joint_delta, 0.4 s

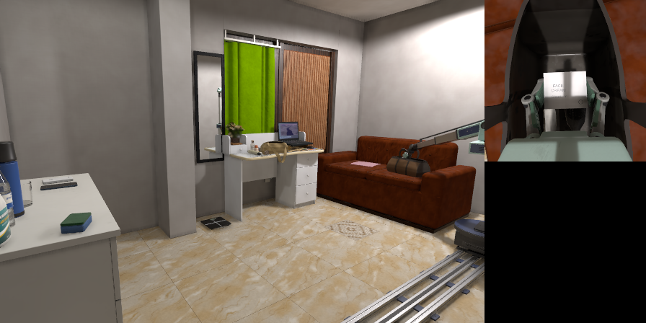R joints 35 72 253 247 15 -39 155, 925 -563 627, 55 -18 -82, -32 -95 -1, 65. Torso joints 616. Base. Camera -411 3045 1212, 76 -63 -17, -64 -77 0

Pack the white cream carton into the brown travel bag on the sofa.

R491487530530497515507498 B500500500
